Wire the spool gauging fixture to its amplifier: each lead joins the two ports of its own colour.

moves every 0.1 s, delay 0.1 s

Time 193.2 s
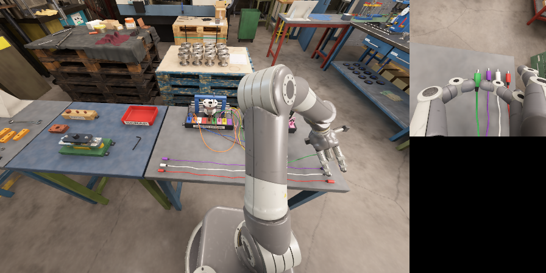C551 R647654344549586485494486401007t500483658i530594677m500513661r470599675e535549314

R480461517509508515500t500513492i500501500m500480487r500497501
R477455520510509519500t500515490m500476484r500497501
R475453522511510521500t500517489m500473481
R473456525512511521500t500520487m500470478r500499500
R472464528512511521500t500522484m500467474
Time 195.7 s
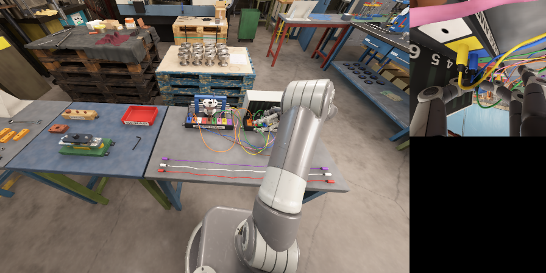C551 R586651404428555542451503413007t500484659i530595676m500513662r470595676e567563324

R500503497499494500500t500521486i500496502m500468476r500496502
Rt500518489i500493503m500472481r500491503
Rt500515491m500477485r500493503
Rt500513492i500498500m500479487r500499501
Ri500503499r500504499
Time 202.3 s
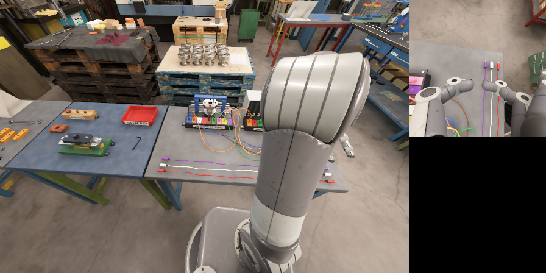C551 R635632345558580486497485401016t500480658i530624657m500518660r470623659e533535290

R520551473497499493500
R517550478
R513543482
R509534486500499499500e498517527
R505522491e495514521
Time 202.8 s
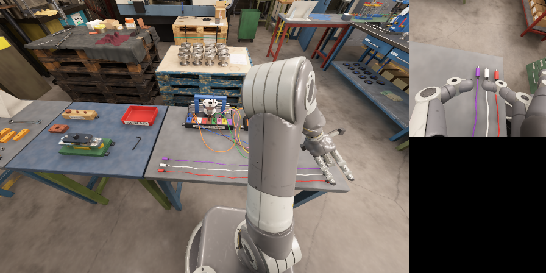C551 R644656334563576485497483401015t500480658i530624657m500518660r470623659e531544306

R502512495500500500500e497509512
R502506497
hold
hold
hold
R503503499
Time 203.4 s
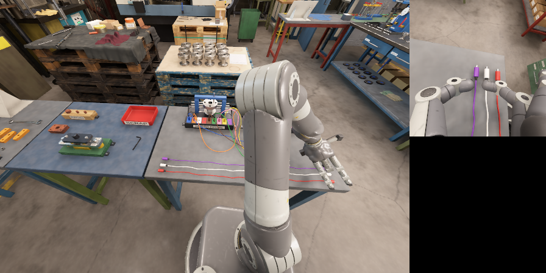C551 R645660333563576485497483401015t500480658i530624657m500518660r470623659e531546310

R507506498
R510509498e504508512
R511510498e503511515
R512511498499500499500e506511514
R512513497e510509512
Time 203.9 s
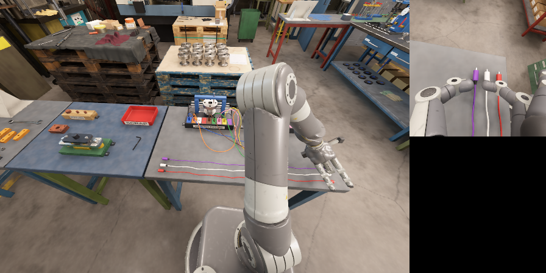C551 R649664331563576485496483402015t500480658i530624657m500518660r470623659e534551316

R509513498e509508511
R505513500e505508510
R502511501e503508508
R500509502e501506505
R499505503e501503503
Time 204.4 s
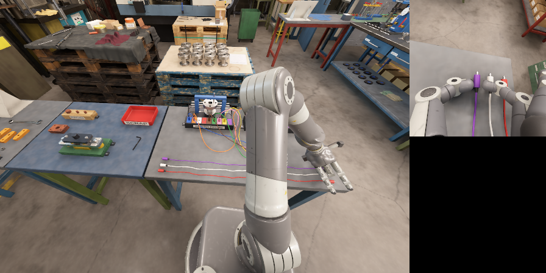C551 R653670331564575484496482402015t500480658i530624657m500518660r470623659e536554320

R500503503e501502502
Rt500499500e501501502
hold
hold
Rt500498501m500501500
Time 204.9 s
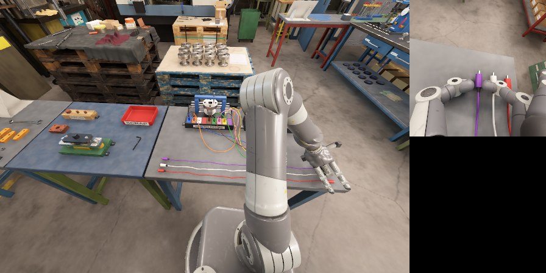C551 R653672332564575484496482402014t500481657i530624657m500518660r470623659e537555322

Rt500501501m500498500r500502498
Rt500504501m500495500
hold
Rt500504500m500495500
Rt500500499m500497499
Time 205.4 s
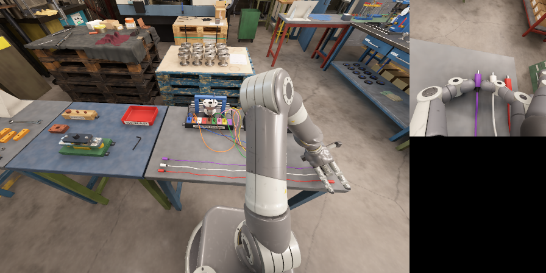C551 R653672332564575484496482402008t500483658i530624657m500515660r470622659e537555321

Rt500509494i500495504m500483490r500499500
Rt500517489i500493506m500472480r500496503
Rt500522485i500492506m500466473r500493505
Ri500492506r500494504
R500500500t500523484i500492506m500465473r500496503
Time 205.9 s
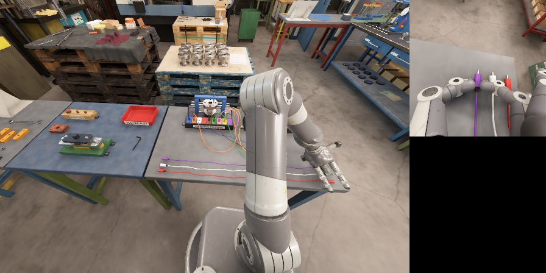C551 R653672332564575484496482402007t500483658i530617663m500514660r470612668e537555321

R500498500i500492505
R499494500i500492505r500499500
R498490500t500522484i500492505
R496485500t500519487i500492505m500469478r500499501
R494482500t500516489i500492504m500474482r500499501
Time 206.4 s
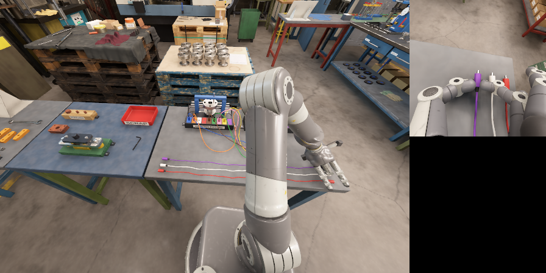C551 R652668332564575484496482402007t500484658i530605671m500514660r470604673e535553318

R493481500t500513491i500491504m500479486
R492483500t500511493i500491504m500482489r500500499
R494487500r500502498
R496492500
R498496500i500500501r500507496
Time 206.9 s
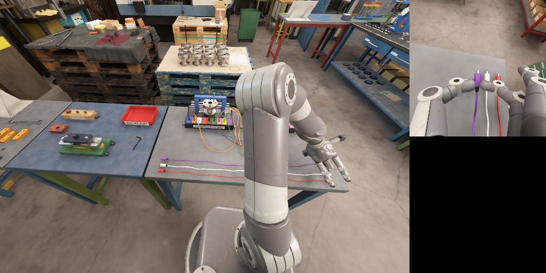C551 R649660332564575484496483402007t500484658i530593676m500514661r470600675e531548312

hold
hold
R499494503501501502500
R497487506503503505500
R496479509505505509500
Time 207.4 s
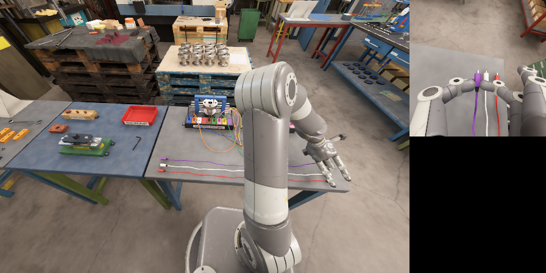C551 R648657333562577484496483401007t500484658i530594677m500514661r470606671e533545309

R495471514507506512500
R492461518509508515500t500513491i500501499m500478486
R490454522510510518500t500516490m500475483
R490453525511510521500t500518488m500472480
R490457528512510521500t500520486m500469477r500501499
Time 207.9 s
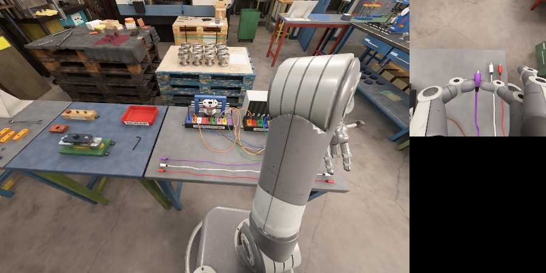C551 R643638343538592490483496401007t500484658i530594676m500514660r470607671e545536294

R490464531513511521500t500522484m500466473
R491471534513511521500t500523483m500465472
R492480537513510522500
R493488539512510522500
R493492541512511521500
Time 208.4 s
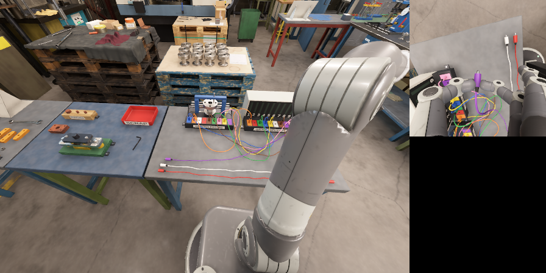C551 R637622361499600509463508408007t500484658i530595676m500514660r470603673e558541301

R492495543513511521500
R492496543513511521500
R493497542513511521500
R493497543513511521500
R492498543514511521500
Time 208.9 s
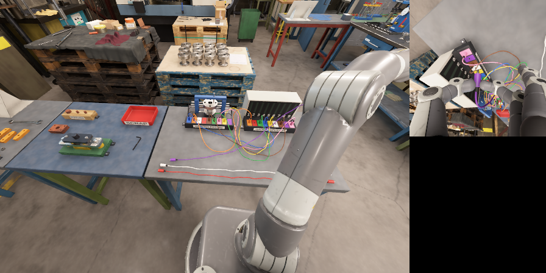C551 R632618385467588534441508420007t500484658i530595676m500514660r470603673e572551310

R492504542514511521500
R492513540513511520500
R494533530510509515500
R496553518506505510500
R498562506503499505500
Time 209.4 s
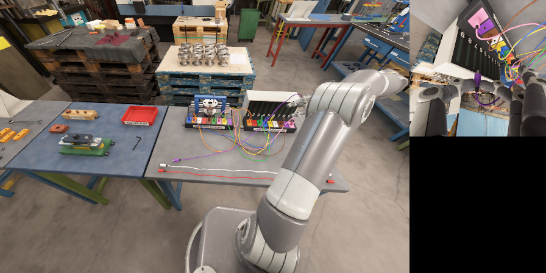C551 R627624404450566556427502432007t500484658i530595676m500514660r470603674e579559316

R501560498501494502500
R501542493501486500500
R500522490501481500500
R501511491500482500500
R501508493500486500500t500523484i500499500m500465473
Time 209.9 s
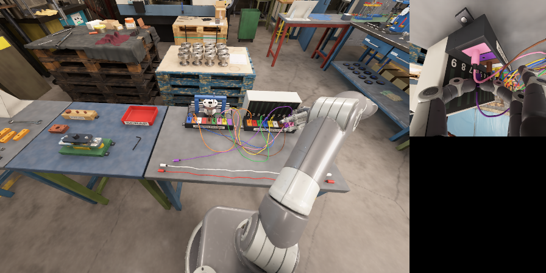C551 R627649402435562545443501418007t500484658i530595676m500514660r470603674e593577321

R500505495500491500500t500520487i500497501m500469478r500504498
R500503497500494500500t500517489i500495502m500473482r500502499
Rt500515491i500495502m500478486
Rt500513492i500498501m500480488r500501499
Ri500502499
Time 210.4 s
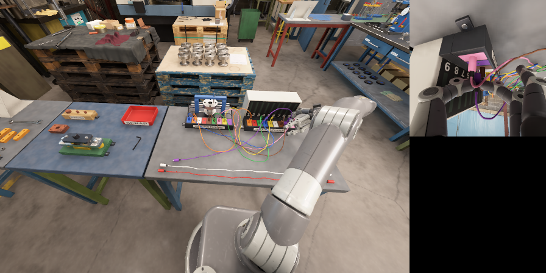C551 R627651401430562536455501411007t500483659i530590678m500513661r470605672e597581322

hold
Ri500503499r500505497
hold
R499502499
R499505499
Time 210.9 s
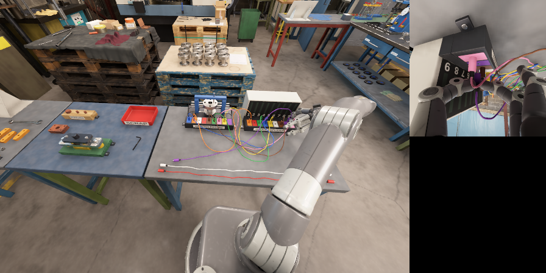C551 R627651401430562536455501411007t500483659i530593677m500513661r470606672e597581322

R499506499
R499507500
R499506500
R500505500
R500504500i500501500
